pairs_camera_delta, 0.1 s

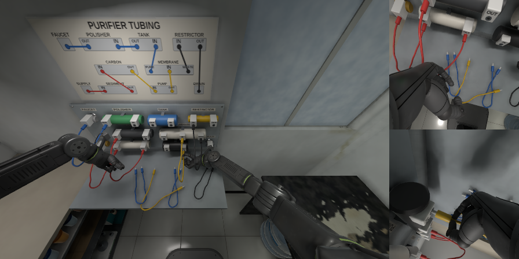R -74 153 745, -92 -38 12, -23 75 62, 0, tips 15 31 90, 16 45 92, 5 38 53, -8 36 47, -18 35 43. L -301 167 557, 71 64 27, 46 -13 -88, 14, tips 14 -21 90, 14 -58 91, 5 -36 63, -8 -34 55, -18 -33 50. Base. Head 0 44. Camera 746, 0 -72 -69

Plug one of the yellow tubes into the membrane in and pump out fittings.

R: position x=+0 y=-9 z=+11 rotation rx=-1.0 ry=+7.2 rz=-0.2 grip=+1 thumb thumb_x=+5 thumb_y=+27 thumb_z=-23 index index_x=+7 index_y=-27 index_z=-26 middle middle_x=+0 middle_y=-1 middle_z=+1 ring ring_x=+0 ring_y=+0 ring_z=+0 little little_x=+0 little_y=+0 little_z=+0 | L: position x=+0 y=+0 z=+0 grip=+1 thumb thumb_x=+0 thumb_y=+0 thumb_z=+0 index index_x=+0 index_y=+0 index_z=+0 middle middle_x=+0 middle_y=+0 middle_z=-1 ring ring_x=+0 ring_y=+0 ring_z=+1 little little_x=+0 little_y=+0 little_z=+0 | base forward=+0 left=+0 turn_left=+0.0 | head pan=-0.1 tilt=+0.0
